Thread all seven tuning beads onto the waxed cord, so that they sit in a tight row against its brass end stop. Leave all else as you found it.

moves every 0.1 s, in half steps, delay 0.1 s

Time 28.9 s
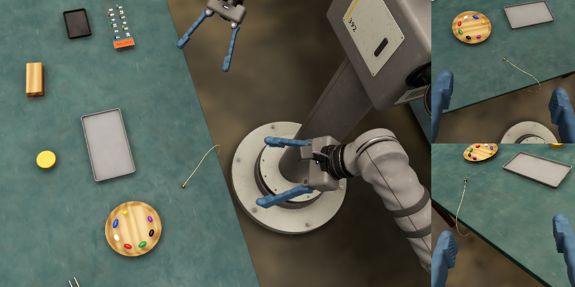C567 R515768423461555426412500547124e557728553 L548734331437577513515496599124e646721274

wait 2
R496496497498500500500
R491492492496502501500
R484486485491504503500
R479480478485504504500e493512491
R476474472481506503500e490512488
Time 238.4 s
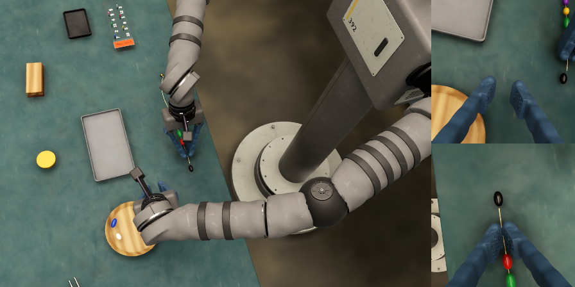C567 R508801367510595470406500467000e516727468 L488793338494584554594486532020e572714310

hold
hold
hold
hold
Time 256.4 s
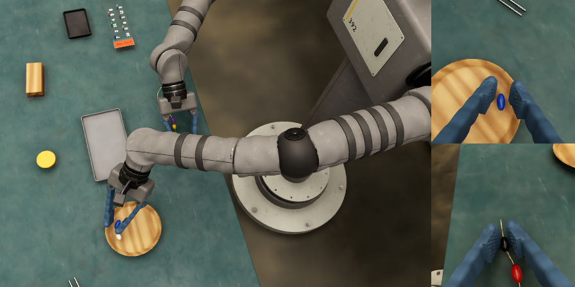C567 R509798364524558422404500471009e527752490 L464794312470580448413500549017e560709333

L502522502500514500500
L500520500500512500500
L500516500500510500500
L500514500
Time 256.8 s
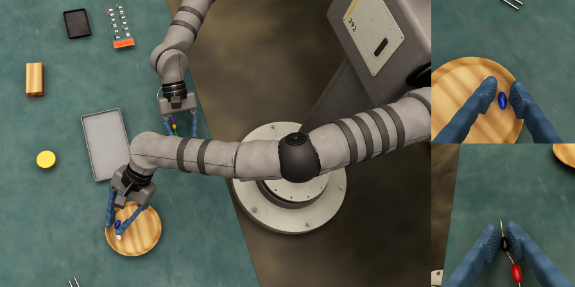C567 R509798363524558422404500471009e527752490 L464797312467580450416500555017e561710330

L500512500
L500510500
L500506500
hold
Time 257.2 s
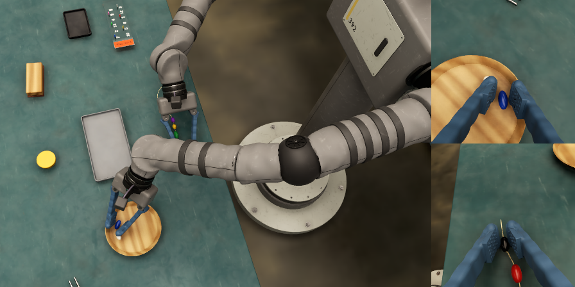C567 R509798363524558422404500471009e527752490 L464799313466580450417500556017e561711330

L500502500
hold
L500502500500500500492
hold
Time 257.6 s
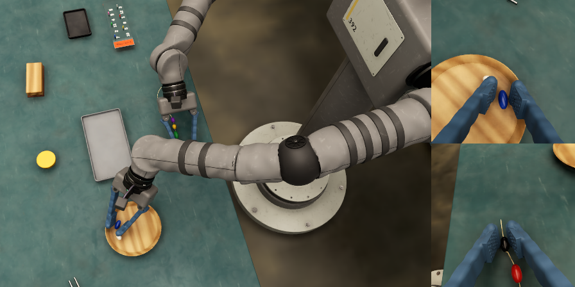C567 R509798364524558422404500471009e527752490 L464799313466580450417500556017e561711330

hold
hold
hold
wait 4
L498500500500500500497
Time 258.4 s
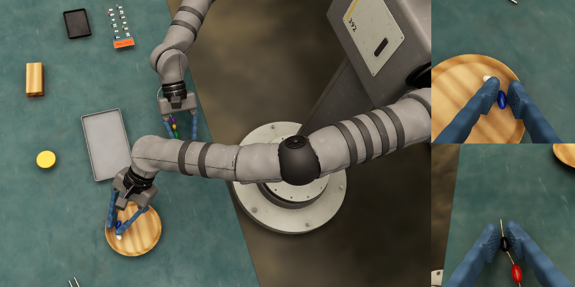C567 R509798364524558422404500471009e527752490 L464800313466580450417500556011e561711330

hold
hold
hold
R500500500496500497500 L500494500
R500500500492500497500 L502488500500502500500
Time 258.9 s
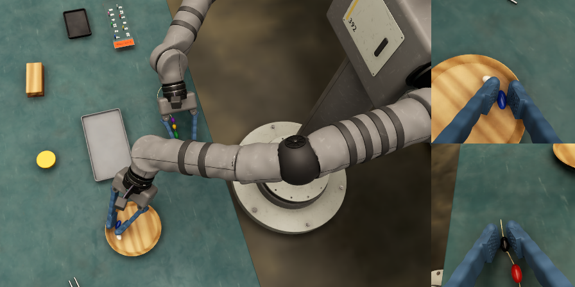C567 R509798364524558422404500471009e528753490 L464799313466580450417500556011e561712330

R500500500488500496500 L506478503500508500500
R498500500487500496500 L511472508500518500500
R498498502485500495500 L516470513500530502500
R500498502485500495500 L521468518502540502500
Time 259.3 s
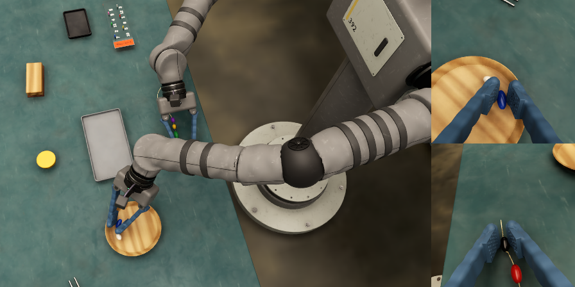C567 R509798364525552419404500471009e530756491 L465796313463580452421500561011e563706324

R500498500485500495500 L527472521502546502500
R500500500487500496500 L530476525502550502500
L532480527502552502500
L532482527502552502500
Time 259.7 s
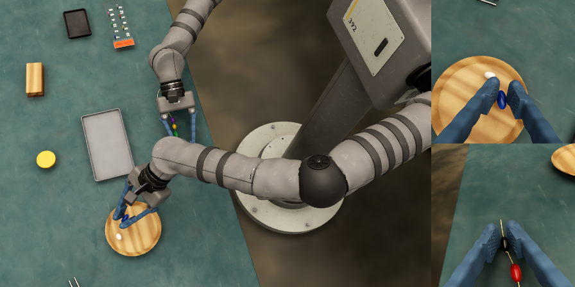C567 R509798364527545415404500470009e532759492 L470791317450579464440499580011e571698311

L532486527504550503500
L534488528504550503500
L536490528502550502500e551484446
L536490528502550502500
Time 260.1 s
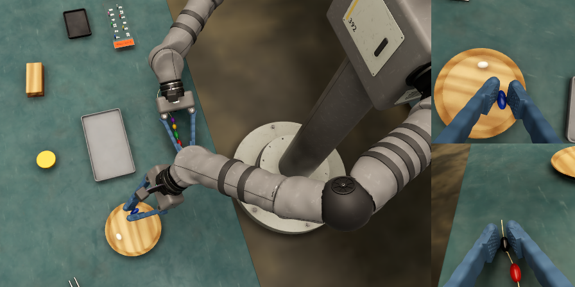C567 R509798364527544414404500470009e533759492 L475789322441578481465497594010e580696301

L536492528502550502500e553502450
L536494528502550502500e555510450
L536496528501552504500e552512456
L538496530501552504500e549510461
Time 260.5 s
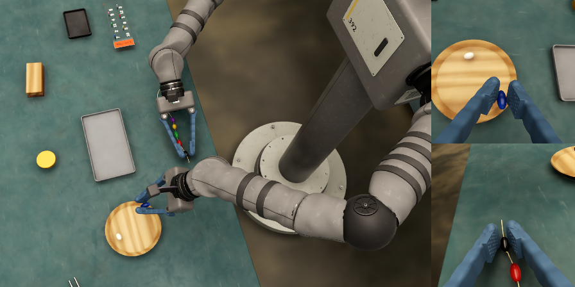C567 R509798364527544414404500470009e533759492 L481788326437577499494497600010e588696293

L538496530504552503500e544508467
L538498530504550503500e541510470
L538498530504550503500e532504477
L538500530501550504500e530506480
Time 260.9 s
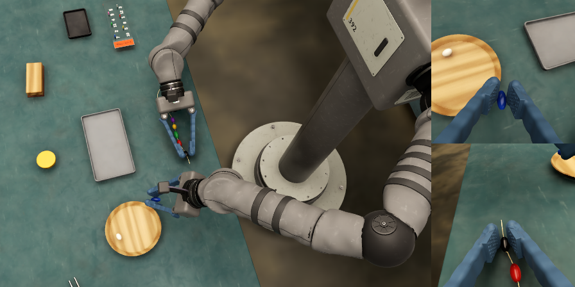C567 R509798364527544414404500470009e533759492 L488787331438576518523496597010e595697288

L538500528501550504500
L538502528501550504500
L540502531502552502500
L539504533502552502500
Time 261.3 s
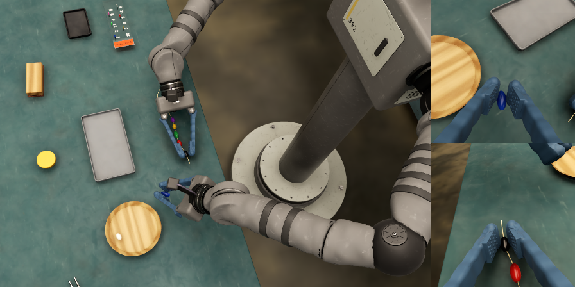C567 R509798364527544414404500470009e533759492 L494787336444575535549496587010e600701285

L540504531501552504500
L540506531501552504500
L540508529501552504500
L540510531501552504500
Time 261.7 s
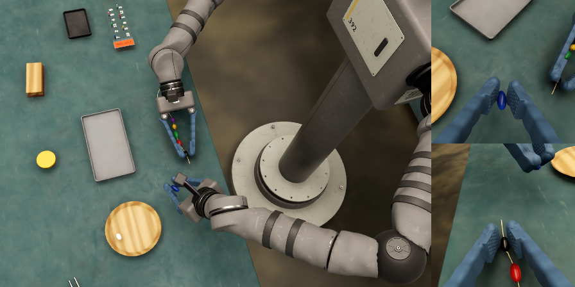C567 R509798364527544414404500470009e533759492 L500788341455574550572497569010e603710283

L538512530502552502500
L538514530502552502500
L536516528502552502500
L534518528501552504500
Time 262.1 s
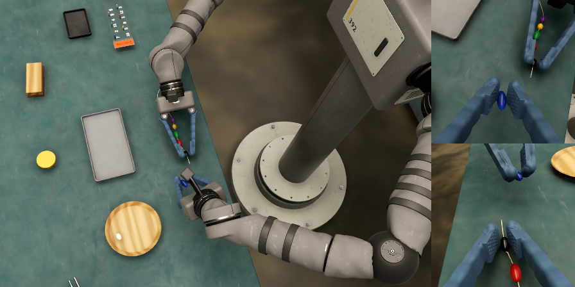C567 R509798364527544414404500470009e533759492 L507790346471573562590498545010e601714285

L532524527501550504500
L528526525501548504500
L523530522502540502500
L516528517502532500500
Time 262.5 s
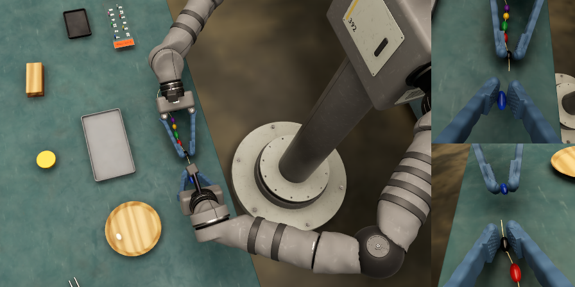C567 R509798364527544414404500470009e533759492 L512794350488572568598500517010e595718289

L508524511
L505520507
L502518502498502500500
L500516500
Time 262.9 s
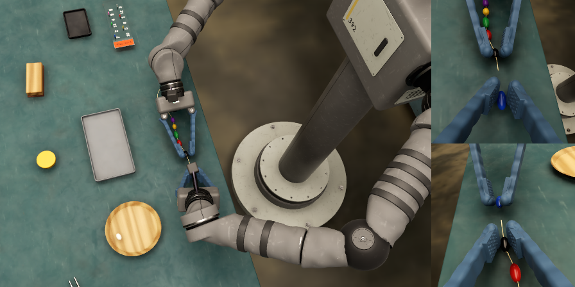C567 R509798364527544414404500470009e533759492 L514798352496571570600500507010e593720291

L500514500
L500510500500500500510
L500506500
hold
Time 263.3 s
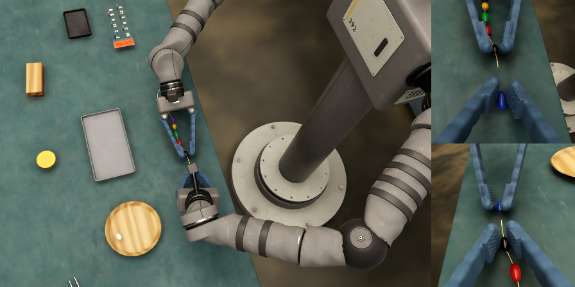C567 R509798364527544414404500470009e533759492 L514800352496572569600500507010e592721292

hold
hold
hold
hold
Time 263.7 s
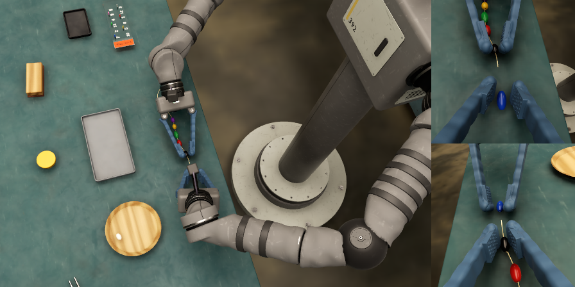C567 R509798364527544414404500470009e533759492 L514800352496572569600500507019e592721292

L498500502
L498498502
hold
L500498500
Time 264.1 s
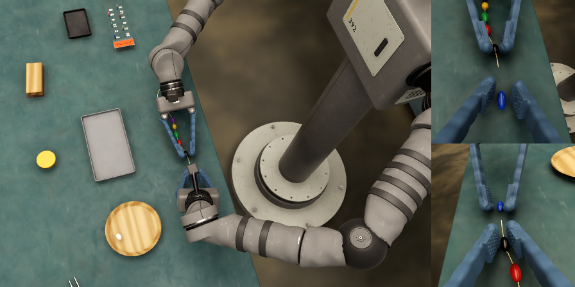C567 R509798364527544414404500470009e533759492 L514800352496572569600500507020e592721292

hold
hold
hold
L497496506500496500497
L494492511500490500500
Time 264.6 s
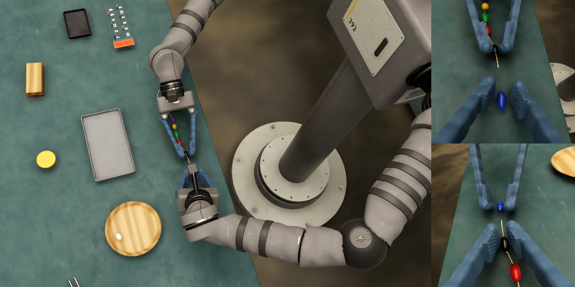C567 R509798364527544414404500470009e533759492 L514800352496572569600500507020e592721292

L491492519500484500500
L490498527500478502500
L487504530500476502500e512496490
L487506530500474500500
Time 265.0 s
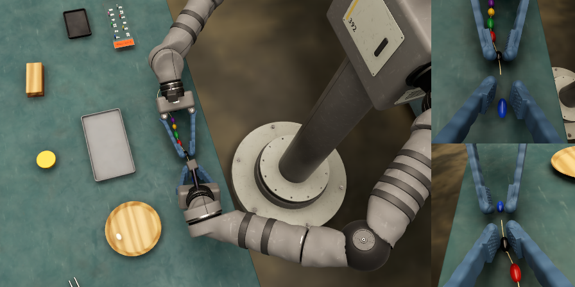C567 R509798364527544414404500470009e533759492 L512799355490572569599500514017e594721291

L488506526500478500500
L491506519500484500500
L496504512
hold
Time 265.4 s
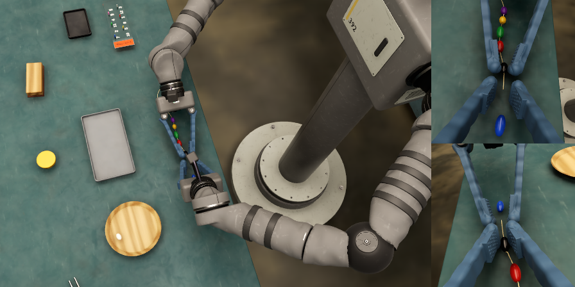C567 R509798364527544414404500470009e533759492 L510800359481572567596500527017e595720290

hold
L500500502502500500483
hold
hold
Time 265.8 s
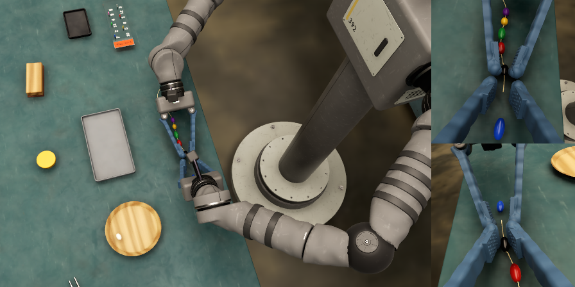C567 R509798364527544414404500470009e533759492 L510800360480572567596500528017e595721290

hold
hold
hold
hold
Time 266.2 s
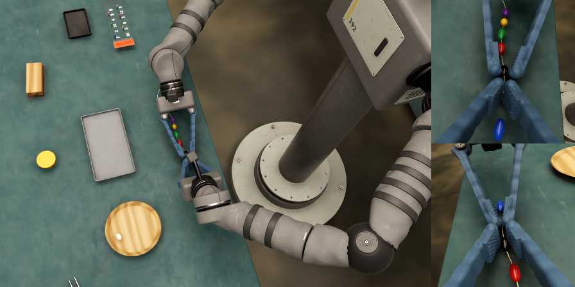C567 R509798364527544414404500470009e533759492 L510800360480572567596500528000e595721290

hold
hold
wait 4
R500500502502496500500 L501500496500498500500
R499500504504492503500 L501500492498496500500
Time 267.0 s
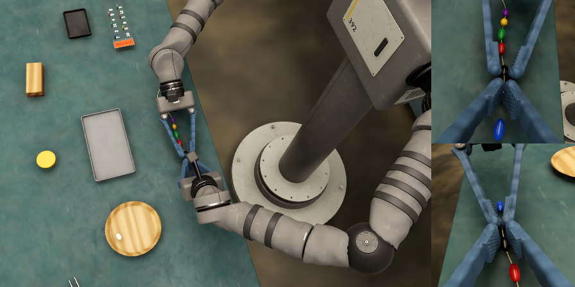C567 R509798364527544414404500470009e533759492 L510800360480572567596500528000e595721290

R497500506508488503500 L504500488498494500500
R497500508508486503500 L504498487500494500500
R497502508510486504500 L504498487
R497500508508486503500 L504498488500496500500
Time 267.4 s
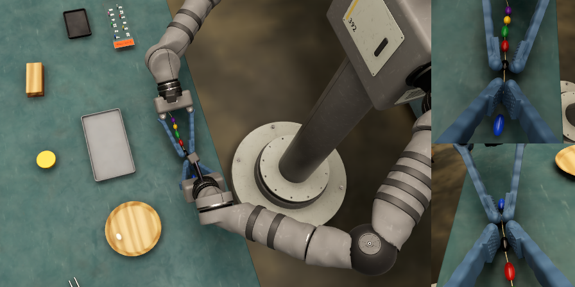C567 R508798365531547418407500464009e530756489 L511800358478572566595500531000e597720288

R497502508510486504500 L504498490500494500500
R497502508508486503500 L504498488500494500512
hold
hold
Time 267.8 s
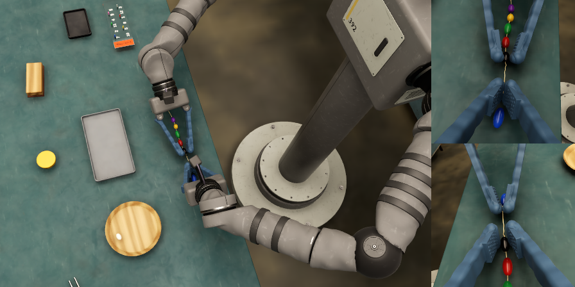C567 R508798366537552423410500457009e527753486 L511800356477572565594500534000e599720287

hold
hold
hold
hold
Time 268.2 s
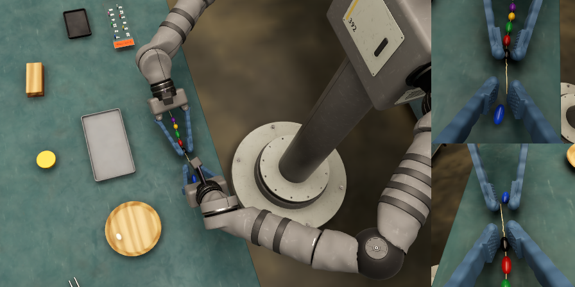C567 R508799366538552423410500456009e527753486 L511800356476572565594500534012e599720287

hold
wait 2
L500498498
L501492492
L504484487500500500508
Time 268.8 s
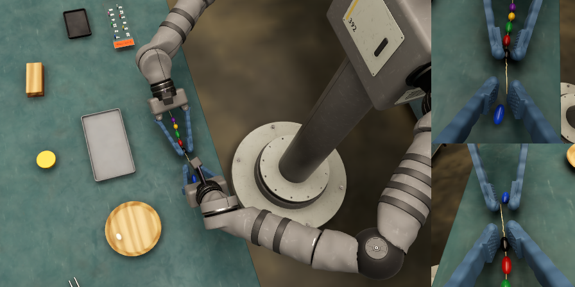C567 R508799366537552423410500456009e527753486 L512799356476572565594500534012e599720287

R500502500 L501474484
R500504500 L493466481
R500506500 L473464467497500495500
R500506500500500500517 L452466448493502491500
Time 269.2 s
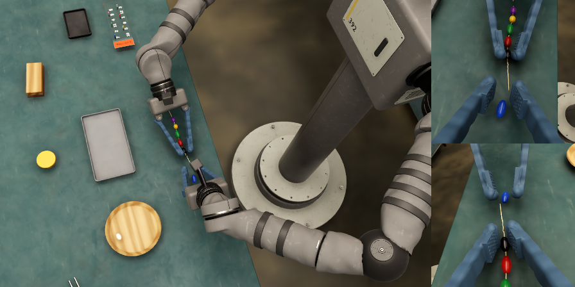C567 R508799366538552423410500456009e527753486 L511794352477572565594500534020e600717286

L436476431488502486500
L429490424485504481500
L428500421483504477500
L429508424483504477500
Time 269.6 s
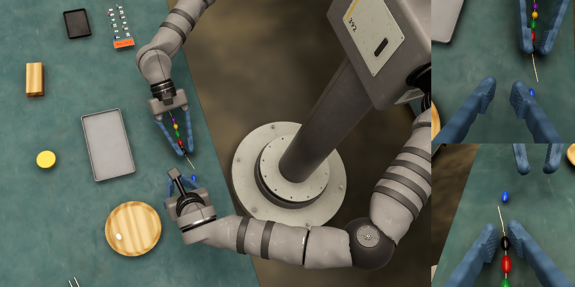C567 R508799366537552423410500456025e527753486 L499792340485578560594493533020e588714294

L442506436485502481500
R502502500502500500500 L457506453488500486500
R502500498506502503500 L474504473491500492500
R503498496513504506500
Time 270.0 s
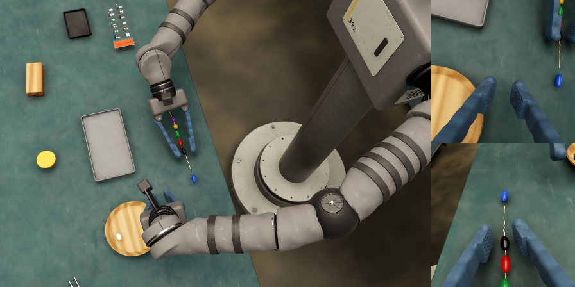C567 R508799366537553424410500456026e527753486 L491793331493583555594486532020e575715307

R501496494521506509500 L497502495
R502496490527508510500
R502496488532510513500
R504498487534510514500
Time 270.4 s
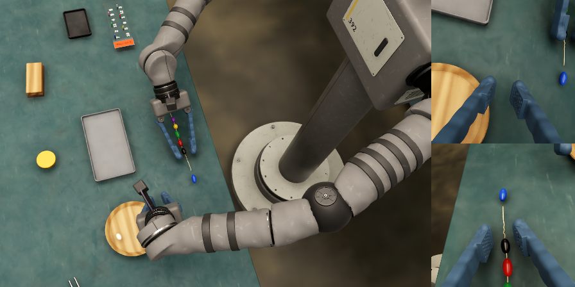C567 R508799365531565431408501460026e524747485 L491793331494584554594486532020e574715308

R504500487534510516500
R502502488532508513500
R502502490526508512500
R501500492521506509500
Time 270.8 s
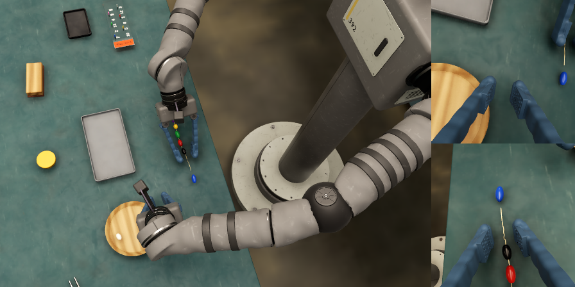C567 R509799363523578441407500464026e520741481 L491793331494584554594486532020e574714308

R501500496
hold
hold
hold
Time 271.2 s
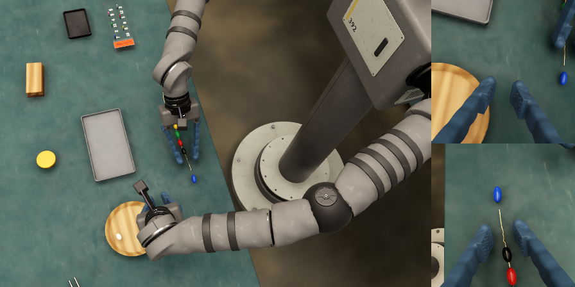C567 R509799362519582446406500466026e519737477 L491793331494584554594486532020e574714308

R501504496
R503508494498498500500
R503512492
R503512494498496500474
R501510496
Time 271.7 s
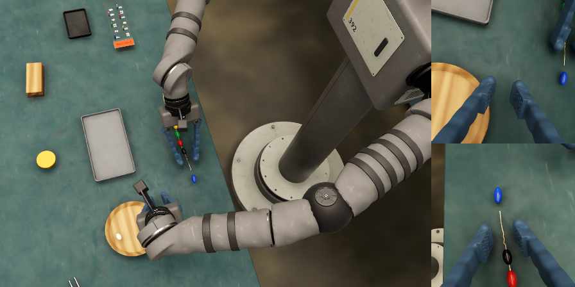C567 R509800361520582446406500465026e519738476 L491793331494584554594486532020e574714307

R501510496
hold
hold
hold
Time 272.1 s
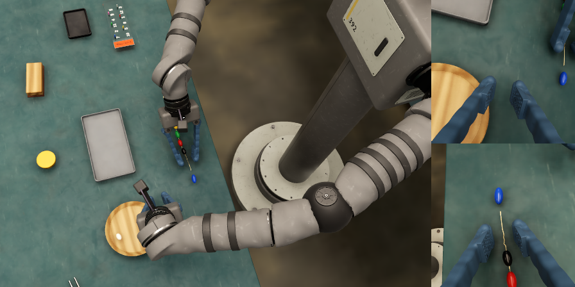C567 R510801361520582446407500464004e519738476 L491793331494584554594486532020e574714307

hold
hold
R498506498500502500500
R501502496502508500500
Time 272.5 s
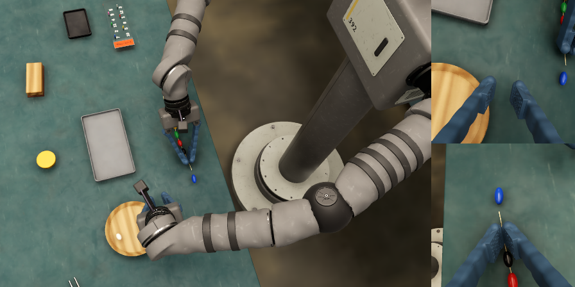C567 R510801361520582446407500464000e519738476 L491793331494584554594486532020e574714307

R505498495506514501500
R507500493508518503500
R511500492506518503500
hold
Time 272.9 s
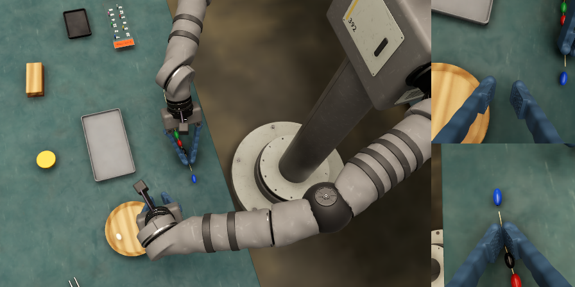C567 R510801360516584447404500472000e519738475 L491793331494584554594486532020e574715307

R505500497502506500500
hold
hold
hold
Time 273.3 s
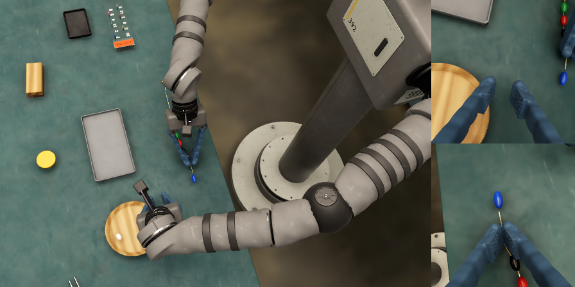C567 R511801360513584448403500475000e519737475 L491793331494584554594486532020e574715308

hold
R500500498506500501500
R500498498512500504500
R501498496515500505500
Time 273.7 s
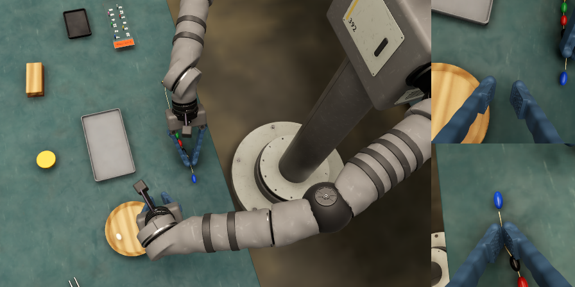C567 R511801360513585449403500475000e519736474 L491793331494584554594486532020e574715308

R498496498515500505500
hold
hold
hold
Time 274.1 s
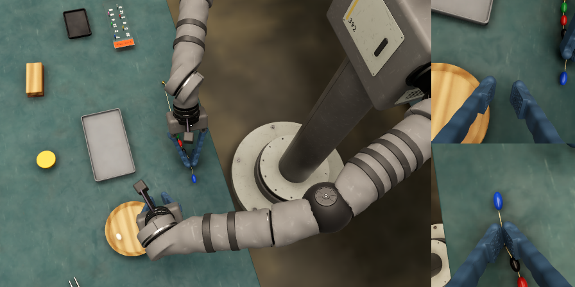C567 R511800359511589456403500475000e518733470 L491793331494584554594486532020e574714307

hold
hold
hold
hold
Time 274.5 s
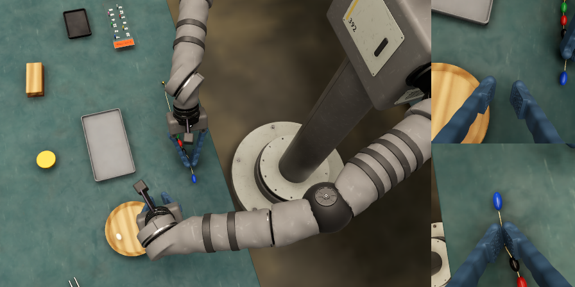C567 R511800359511589456403500475000e518733470 L491793331494584554594486532020e574714307

hold
hold
hold
hold
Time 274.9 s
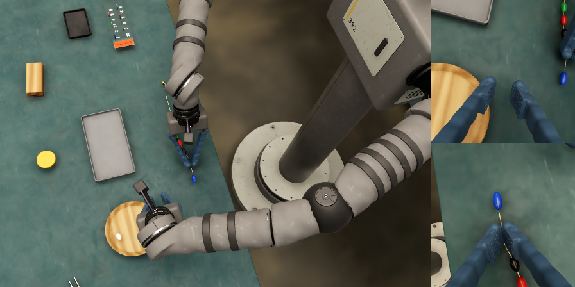C567 R511800359511589456403500475000e518733470 L491793331494584554594486532020e574714307

hold
hold
hold
hold
R500502498
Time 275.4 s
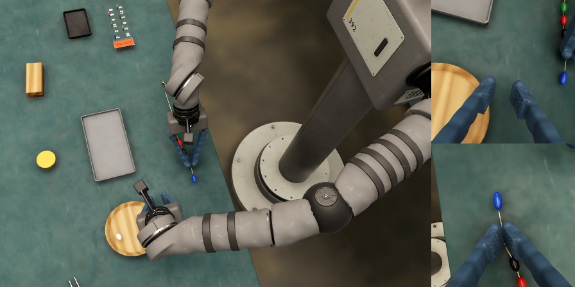C567 R511800359511589456403500475000e518733470 L491793331494584554594486532020e574715307

R501502494
R504502490
R504500490
R504500490
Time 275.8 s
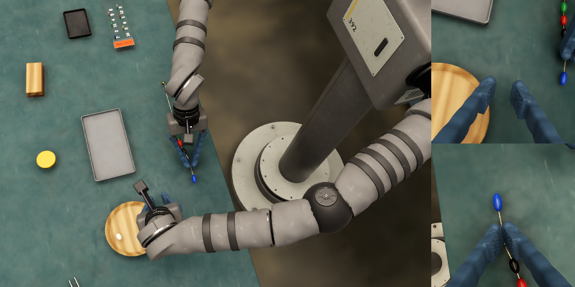C567 R511801358511589456403500475000e518733469 L491793331494584554594486532020e574715307

hold
hold
hold
hold
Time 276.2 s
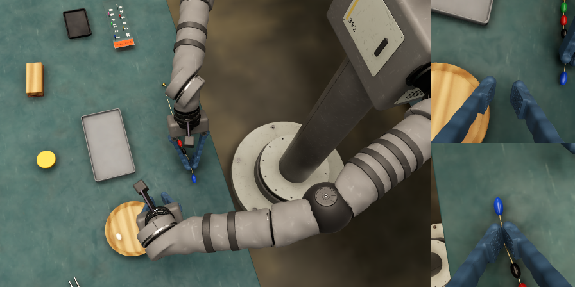C567 R512801357511589456403500475000e518733468 L491793331494584554594486532020e574714307

hold
hold
hold
hold
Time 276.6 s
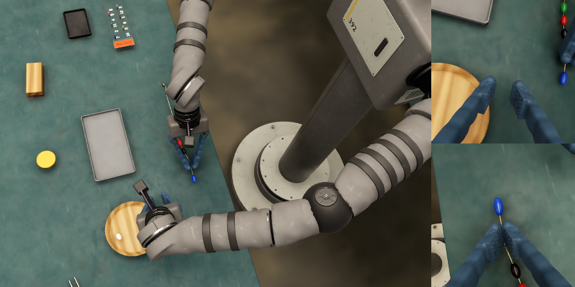C567 R511801357511589456403500475000e518733468 L491793331494584554594486532020e574715307

hold
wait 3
R501500496496502499500
R501498492492502499500
R504498487485502495500
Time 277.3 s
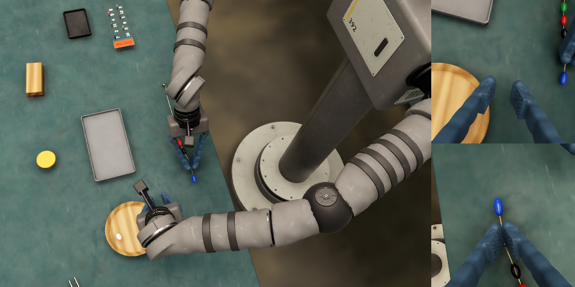C567 R512801357511588454403500476000e518734468 L491793331494584554594486532020e574715307

R505498483481504495500
R505498483477504494500
R505500483477504494500
R503500482481504495500
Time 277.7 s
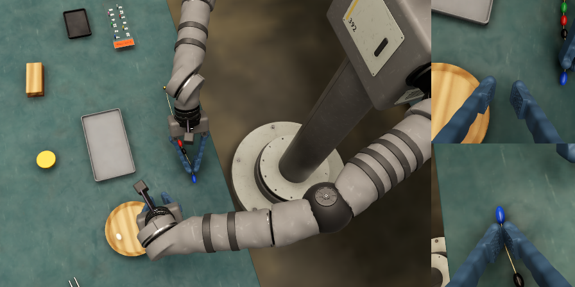C567 R512800354512583446403500478000e519738471 L491793331494584554594486532020e574715307

R505502481484502497500
R505502483
R504502488
hold
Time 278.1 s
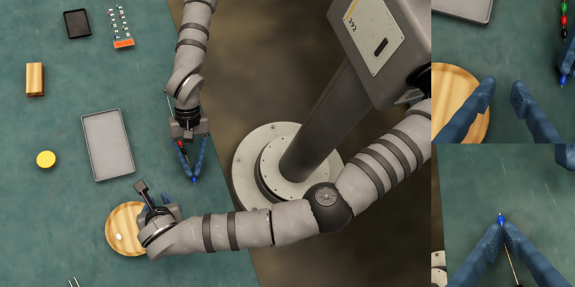C567 R513801351513578439402500479000e521743473 L491793331494584554594486532020e574715307

hold
hold
hold
hold
